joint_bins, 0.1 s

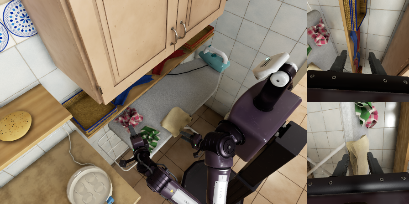R joints -9 2 -83 83 72 -3 -83, 320 111 909, 95 18 -26, 25 5 97, 43. L joints -47 36 75 132 -54 17 -22, 399 420 1243, 91 -33 -26, 24 -9 97, 51. Torso joints 845. Base. Camera -28 653 2140, 44 -38 -81, -67 -74 -2

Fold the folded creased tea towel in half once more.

127 131 127 131 129 129 128 115 128 128 128 128 128 128 128 117 128 128 128 128
